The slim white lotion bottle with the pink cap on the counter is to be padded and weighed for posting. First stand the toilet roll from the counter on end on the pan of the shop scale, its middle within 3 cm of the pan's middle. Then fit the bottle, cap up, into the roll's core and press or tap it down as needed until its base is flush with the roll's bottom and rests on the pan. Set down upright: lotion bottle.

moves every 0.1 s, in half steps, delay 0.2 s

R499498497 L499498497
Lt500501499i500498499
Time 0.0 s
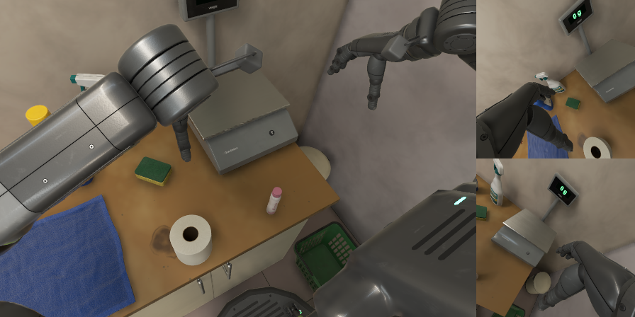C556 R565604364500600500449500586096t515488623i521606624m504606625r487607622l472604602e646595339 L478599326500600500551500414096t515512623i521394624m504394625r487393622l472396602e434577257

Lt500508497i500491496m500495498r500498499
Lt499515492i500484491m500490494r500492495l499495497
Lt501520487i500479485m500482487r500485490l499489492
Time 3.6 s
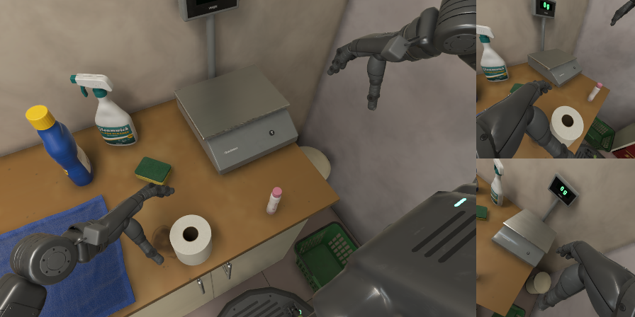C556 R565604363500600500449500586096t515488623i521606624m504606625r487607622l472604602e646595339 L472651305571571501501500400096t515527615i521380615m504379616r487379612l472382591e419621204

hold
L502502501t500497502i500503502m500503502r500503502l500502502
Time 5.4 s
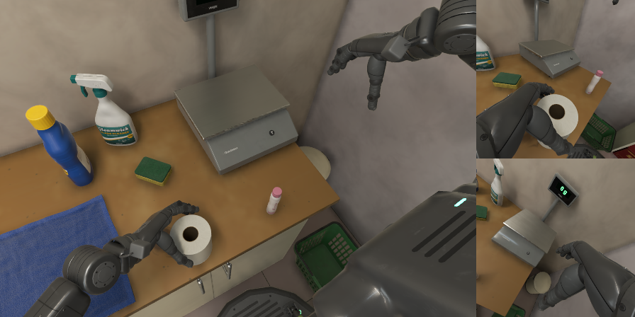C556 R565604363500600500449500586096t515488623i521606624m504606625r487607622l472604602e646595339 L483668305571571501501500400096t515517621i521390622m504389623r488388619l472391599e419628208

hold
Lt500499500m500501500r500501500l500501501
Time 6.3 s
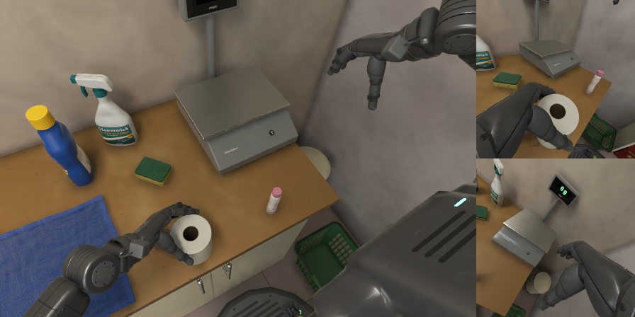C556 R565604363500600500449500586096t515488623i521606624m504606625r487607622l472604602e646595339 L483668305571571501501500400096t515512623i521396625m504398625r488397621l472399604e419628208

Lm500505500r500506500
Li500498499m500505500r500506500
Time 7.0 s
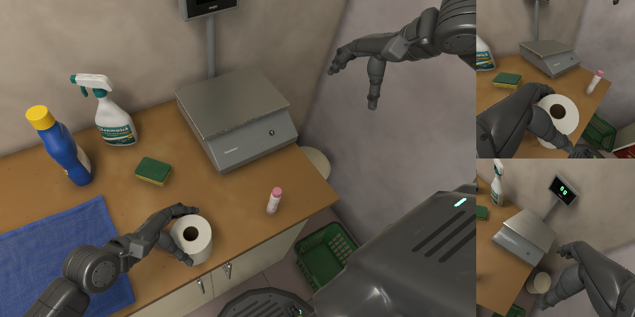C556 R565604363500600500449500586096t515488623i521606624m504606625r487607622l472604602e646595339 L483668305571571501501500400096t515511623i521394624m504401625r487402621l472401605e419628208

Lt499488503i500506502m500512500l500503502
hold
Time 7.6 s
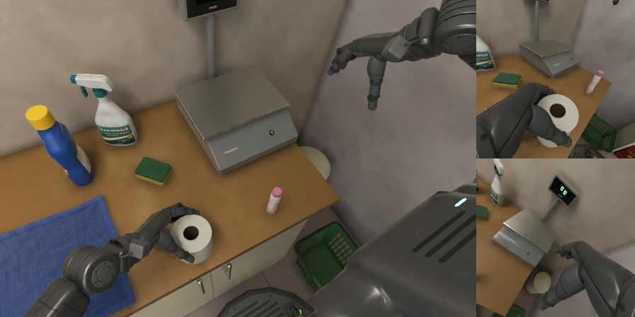C556 R565604363500600500449500586096t515488623i521606624m504606625r487607622l472604602e646595339 L483668305571571501501500400089t515506625i521399626m504404625r487405622l472406607e419628208

L500462504500496500500
L504438520500492500500t499491501i500503501m501509500l500499500
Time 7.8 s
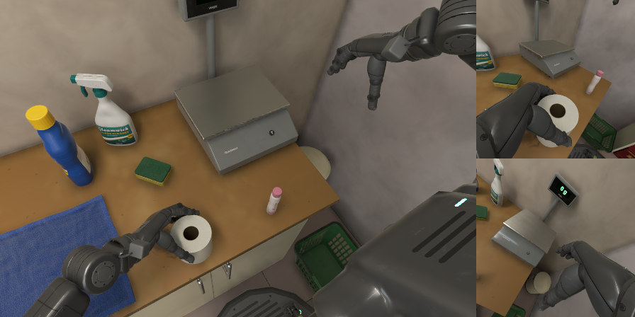C556 R565604363500600500449500586096t515488623i521606624m504606625r487607622l472604602e646595339 L483668305571571501501500400089t515505625i521400626m503404625r487405622l472406608e418627208

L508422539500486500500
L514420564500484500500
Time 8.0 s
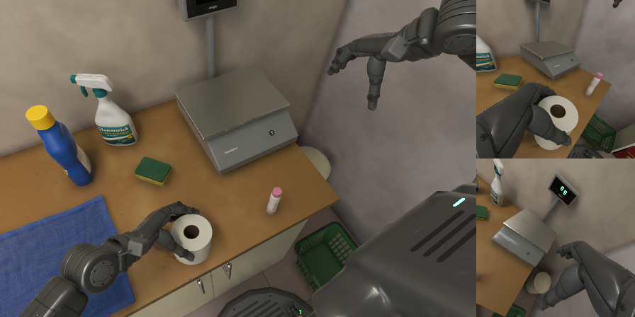C556 R565604363500600500449500586096t515488623i521606624m504606625r487607622l472604602e646595340 L483663306571571502503500400087t515504625i521401626m503405625r487405622l472406608e418625209

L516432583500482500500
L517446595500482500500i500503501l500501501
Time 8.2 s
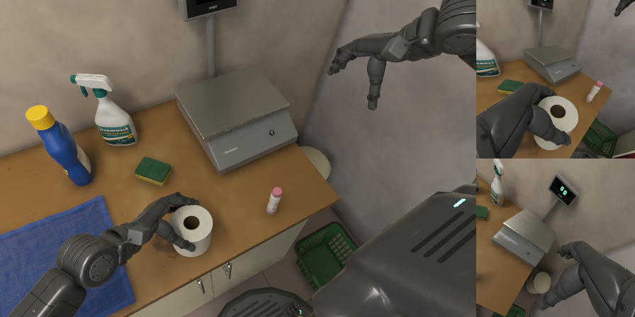C556 R565604363500600500449500586096t515488623i521606624m504606625r487607622l472604602e646595339 L484654311570571506509500400085t514503625i521402626m504405625r487405622l472406607e417623215

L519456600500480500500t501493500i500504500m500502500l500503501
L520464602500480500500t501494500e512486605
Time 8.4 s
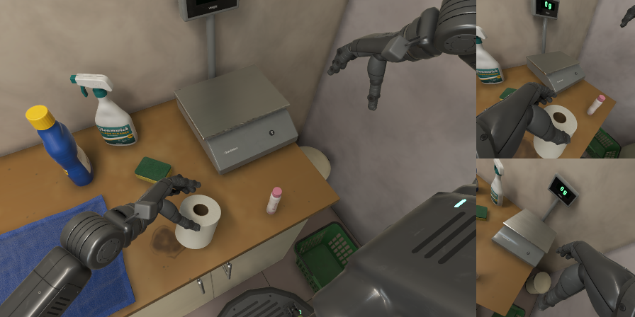C556 R565604363500600500449500586096t515488623i521606624m504606625r487607622l472604602e646595339 L486648321570571511515500401075t514497626i521403627m504412625r487406622l472405607e417623226

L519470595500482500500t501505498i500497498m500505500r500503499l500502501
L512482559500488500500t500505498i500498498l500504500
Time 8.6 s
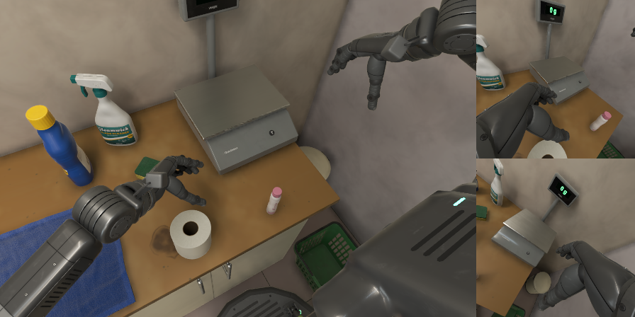C556 R565604364500600500449500586096t515488623i521606624m504606625r487607622l472604602e646595340 L488644332569571515522500402069t514493626i521407627m504413625r487406622l473409609e418621237

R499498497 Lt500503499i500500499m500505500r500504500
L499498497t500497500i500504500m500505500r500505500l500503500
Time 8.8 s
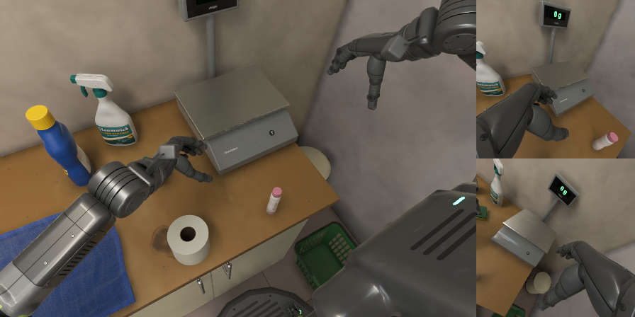C556 R565604364500600500449500586096t515488623i521606624m504606625r487607622l472604602e646595339 L490641342568571519527499404070t515495625i521405626m504415625r488408622l473411609e420620245

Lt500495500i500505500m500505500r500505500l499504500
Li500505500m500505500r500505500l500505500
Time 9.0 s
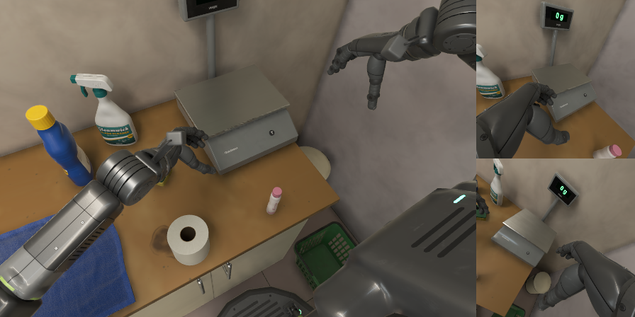C556 R565605364500600500449500586096t515488623i521606624m504606625r487607622l472604602e646595340 L490641343568571520529499404070t515496624i521406625m504418625r488410622l473415609e420620245

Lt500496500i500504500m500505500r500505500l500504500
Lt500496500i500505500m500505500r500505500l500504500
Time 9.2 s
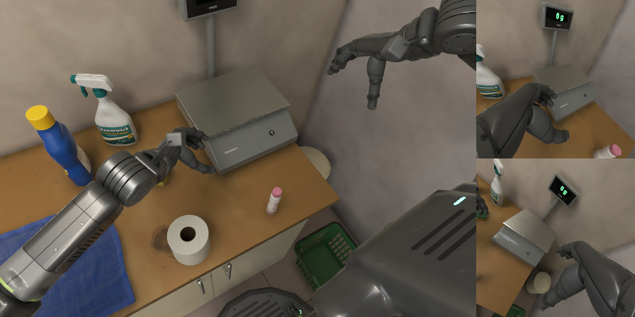C556 R565604363500600500449500586096t515488623i521606624m504606625r487607622l472604602e646595340 L490641342568571520529499404063t515493625i521409625m504422625r488413621l472417609e420620245

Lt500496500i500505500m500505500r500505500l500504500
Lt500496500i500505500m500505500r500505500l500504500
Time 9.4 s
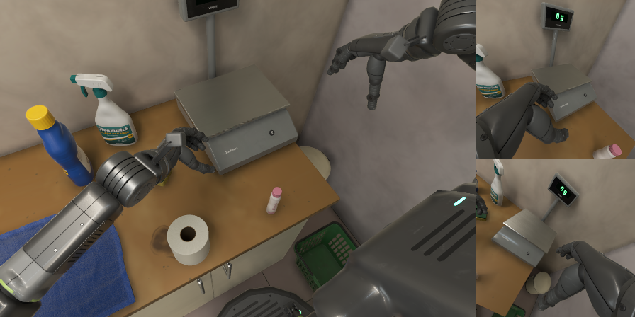C556 R565604364500600500449500586096t515488623i521606624m504606625r487607622l472604602e646595340 L490641343568571520529499404058t515491624i521412625m504425625r488417622l473420609e420620245

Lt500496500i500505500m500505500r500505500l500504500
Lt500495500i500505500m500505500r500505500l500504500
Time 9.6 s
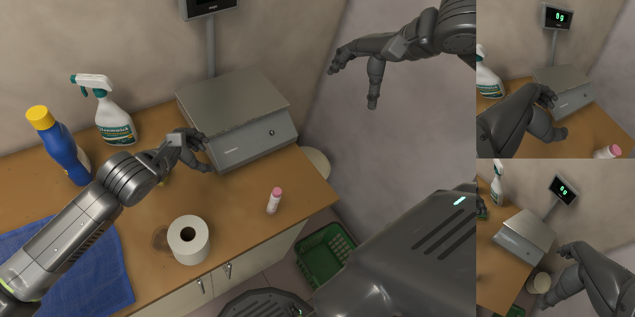C556 R565604364500600500449500586096t515488623i521606624m504606625r487607622l472604602e646595340 L490641343568571520529499404052t515489624i521415625m504428625r488420622l473423609e420620245

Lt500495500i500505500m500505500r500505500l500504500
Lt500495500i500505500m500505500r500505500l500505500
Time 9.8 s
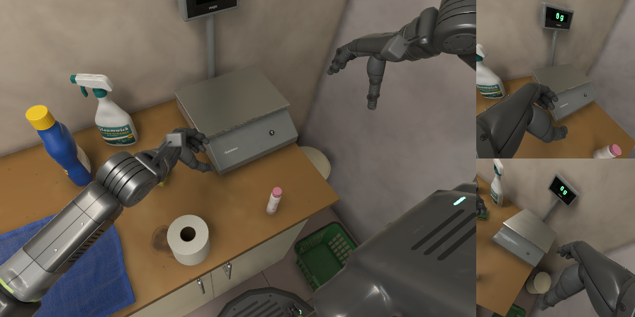C556 R565604364500600500449500586096t515488623i521606624m504606625r487607622l472604602e646595340 L490641342568571520529499404047t515486624i521418625m504431625r488423622l472425609e420621245

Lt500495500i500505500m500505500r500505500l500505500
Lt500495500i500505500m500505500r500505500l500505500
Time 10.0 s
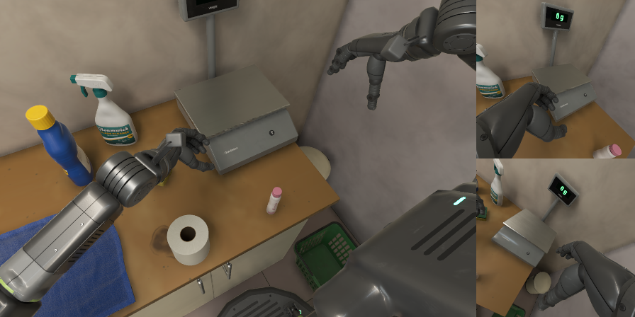C556 R565604364500600500449500586096t515488623i521606624m504606625r487607622l472604602e646595340 L490641342568571520529499404040t515483624i521421625m504434625r488426622l472428609e420621245

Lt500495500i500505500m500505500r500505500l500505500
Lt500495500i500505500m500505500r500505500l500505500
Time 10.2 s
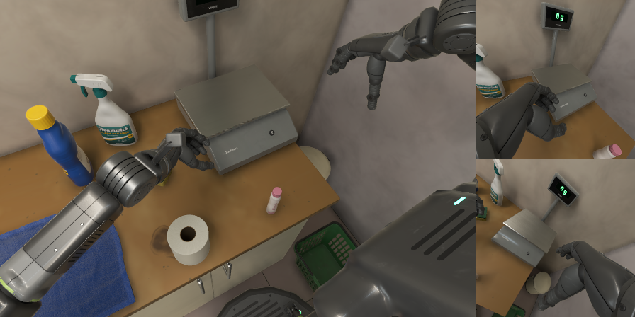C556 R565604364500600500449500586096t515488623i521606624m504606625r487607622l472604602e646595340 L490641342568571520529499404034t515480624i521425626m504438625r488429622l472431609e420621245

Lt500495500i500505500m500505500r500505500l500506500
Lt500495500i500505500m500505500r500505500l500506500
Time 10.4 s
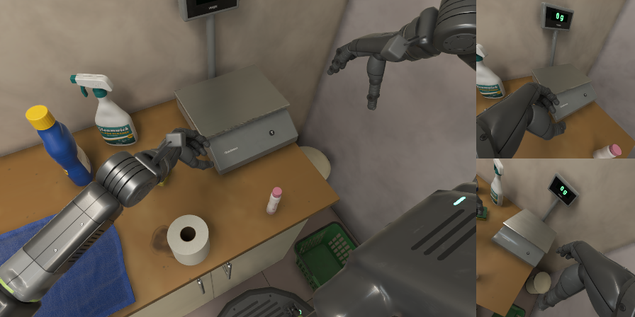C556 R565604364500600500449500586096t515488623i521606624m504606625r487607622l472604602e646595340 L490641342568571520529499404028t515477625i521428625m504441626r488432622l472434609e420621245

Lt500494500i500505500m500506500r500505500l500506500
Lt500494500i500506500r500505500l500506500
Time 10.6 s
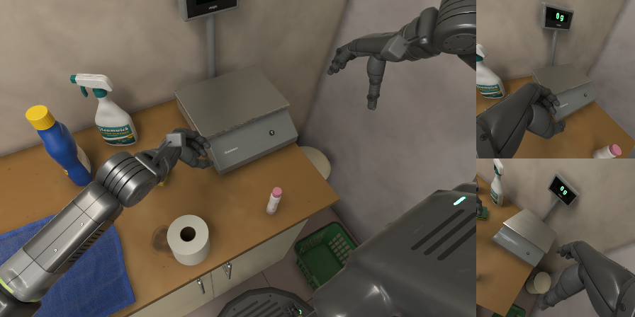C556 R565604364500600500449500586096t515488623i521606624m504606625r487607622l472604602e646595340 L490641342568571520529499404022t515474625i521431626m504444626r488435622l472438609e420621245

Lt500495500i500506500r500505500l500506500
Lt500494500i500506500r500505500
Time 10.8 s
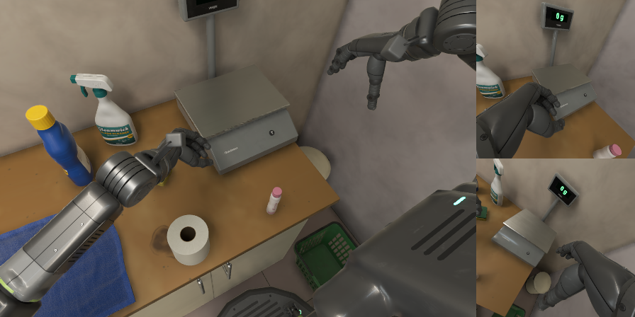C556 R565604364500600500449500586096t515488623i521606624m504606625r487607622l472604602e646595340 L490641342568571520529499404015t515471625i521434626m504447626r488439622l472442609e420621245

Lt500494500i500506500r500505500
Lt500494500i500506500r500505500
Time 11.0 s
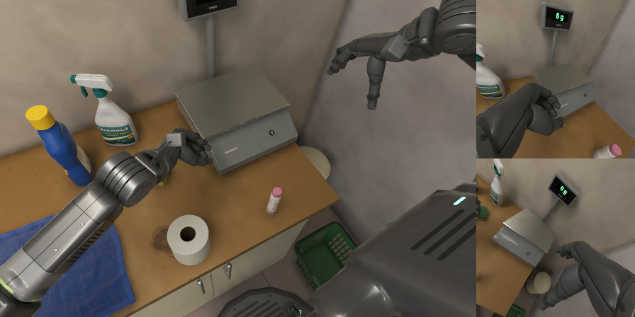C556 R565604364500600500449500586096t515488623i521606624m504606625r487607622l472604602e646595340 L490641342568571520529499404009t515468625i521438626m504449626r488442622l472445610e420621245

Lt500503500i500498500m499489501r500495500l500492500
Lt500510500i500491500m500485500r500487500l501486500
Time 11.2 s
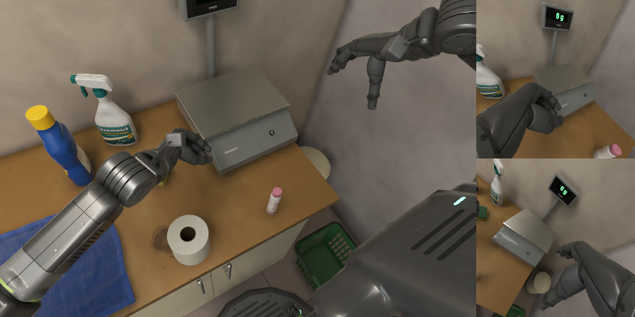C556 R565604364500600500449500586096t515488623i521606624m504606625r487607622l472604602e646595340 L490641342568571520529499404004t515464625i521442626m504449626r488445622l472447609e420621245

Lt500514500i500489500m500479501r500481500l499483500
Lt500518500i500488500m500482500r500482500l500486500
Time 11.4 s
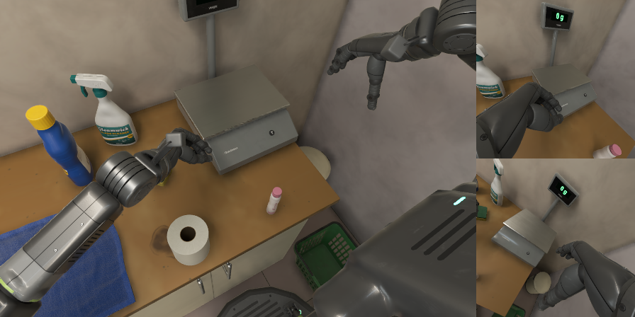C556 R565604364500600500449500586096t515488623i521606624m504606625r487607622l472604602e646595340 L490641342568571520529499404007t515465625i521441626m504443626r488443622l472442610e420621245

Lt500519500i500486500m500483499l501485500
Lt500519500i500481500m500490499r500487500l500483500
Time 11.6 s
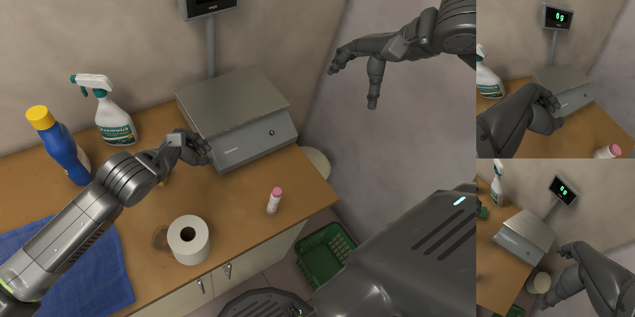C556 R565604364500600500449500586096t515488623i521606624m504606625r487607622l472604602e646595340 L490641342568571520529499404027t515474625i521434626m504430626r488430622l472431610e420621245

Lt500516500i500480500m500484500r500486501l500483498
Lt500514500i500479500m500481500r500483501l500485496
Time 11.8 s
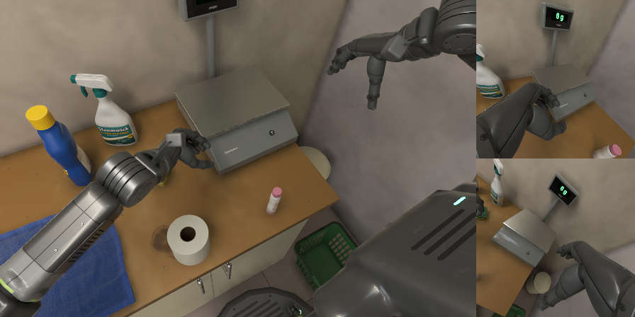C556 R565604364500600500449500586096t515488623i521606624m504606625r487607622l472604602e646595340 L490641342568571520529499404049t515486625i521424626m504420626r488422622l472421610e420621245

Lt500517498i500484499m500479499r500482499l501486494
Lt500519495i500483495m500482497r500483498l501487493
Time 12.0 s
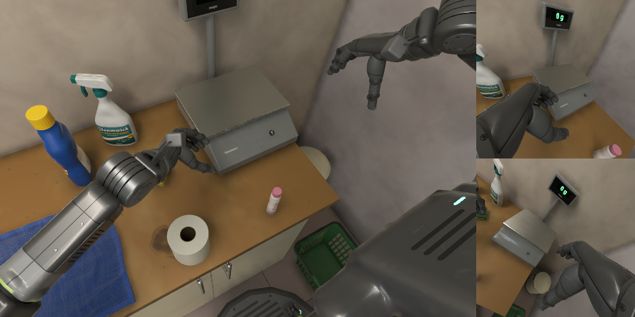C556 R565604364500600500449500586096t515488623i521606624m504606625r487607622l472604602e646595340 L490641342568571520529499404071t515496625i521410626m504411626r488412623l472410609e420621245

Lt500518493i500487494m500483494r500483495l500486492
Lt503515492i500482490m500487492r500480489l500486490
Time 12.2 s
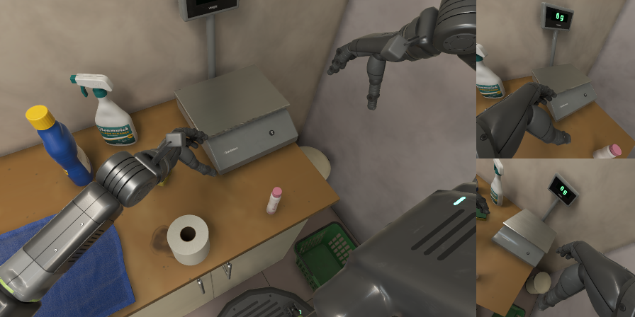C556 R565604364500600500449500586096t515488623i521606624m504606625r487607622l472604602e646595340 L490641342568571520529499404094t515507624i521399625m504397625r487400622l472401605e420621245

Lt501517489i500479486m500484488r500480487l498486488
L496498494t499507497i500497498m500498499r500497498l499496497
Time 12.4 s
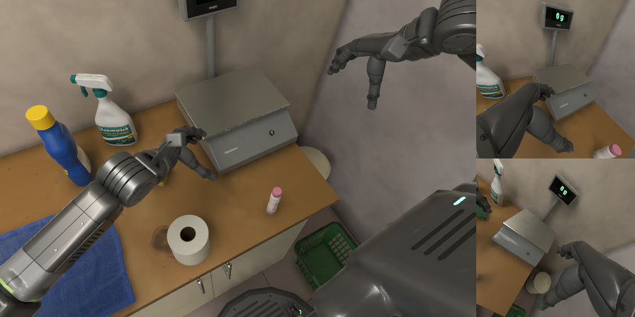C556 R565604364500600500449500586096t515488623i521606624m504606625r487607622l472604602e646595340 L490641342568571520529499404096t515518620i521390621m504387622r487389619l472392600e420621245

L491500482500504500500t498501499i500501500m500498500r500499500l499497497
L482504463500508500500i500503502r500502502
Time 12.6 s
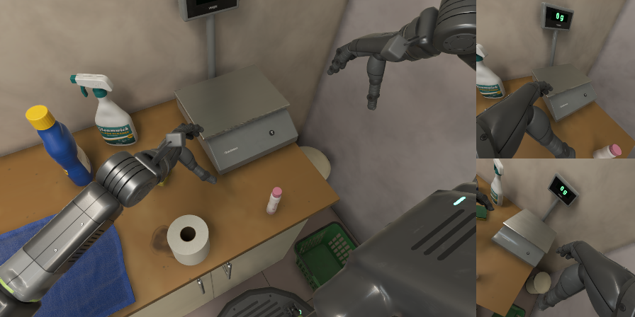C556 R565604364500600500449500586096t515488623i521606624m504606625r487607622l472604602e646595340 L490641342568571520529499404096t517529614i521376613m504378615r487376611l472384592e420620245

L469504439500512500500m500499499
L460502421500514500500i500499500
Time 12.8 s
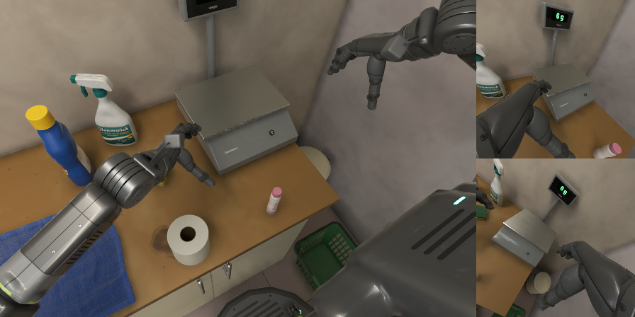C556 R565604364500600500449500586096t515488623i521606624m504606625r487607622l472604602e646595340 L489641340568571518527499404096t515527615i521381615m504380617r487379613l471384593e419621241

L454502411500516500500l501500501
L454502410500518500500
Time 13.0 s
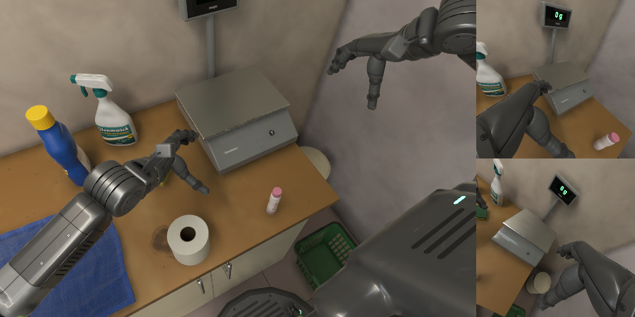C556 R565604364500600500449500586096t515488623i521606624m504606625r487607622l472604602e646595340 L485642333569571515523499403096t515527615i521379615m504379616r487379613l471383591e417621232

L455506408500520500500
L458514416501518498500
